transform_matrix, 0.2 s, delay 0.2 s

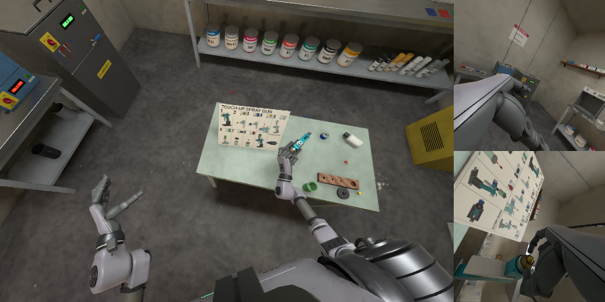R 385 -444 198, 45 -89 1, 83 42 36, 18, tips 14 24 109, 23 70 110, 5 44 67, -11 41 60, -28 39 54. L 383 286 451, 78 -52 -36, -61 -76 -22, 96, tips 15 12 123, 26 -105 124, 5 -106 125, -16 -106 122, -40 -102 103. Base. Head -18 69. Camera 213 -17 958, 34 -11 -93, -31 -95 0
right matrix: 0.323 0.832 0.450 0.385 0.150 0.425 -0.893 -0.444 -0.934 0.356 0.012 0.198; gripper: 0.018; thumb: 0.014 0.024 0.109; index: 0.023 0.070 0.110; middle: 0.005 0.044 0.067; ring: -0.011 0.041 0.060; little: -0.028 0.039 0.054
left matrix: 0.160 -0.608 0.778 0.383 -0.384 -0.764 -0.518 0.286 0.909 -0.216 -0.356 0.451; gripper: 0.096; thumb: 0.015 0.012 0.123; index: 0.026 -0.105 0.124; middle: 0.005 -0.106 0.125; ring: -0.016 -0.106 0.122; little: -0.040 -0.102 0.103
base: 0.000 0.000 0.000
head: -0.313 1.201

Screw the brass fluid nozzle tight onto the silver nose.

right matrix: -0.252 0.855 0.454 0.386 -0.113 0.440 -0.891 -0.442 -0.961 -0.275 -0.014 0.198; gripper: 0.017; thumb: 0.015 0.024 0.108; index: 0.023 0.069 0.110; middle: 0.005 0.044 0.073; ring: -0.011 0.040 0.066; little: -0.027 0.038 0.060
left matrix: 0.160 -0.607 0.778 0.383 -0.384 -0.765 -0.517 0.286 0.909 -0.216 -0.356 0.451
head: -0.311 1.200
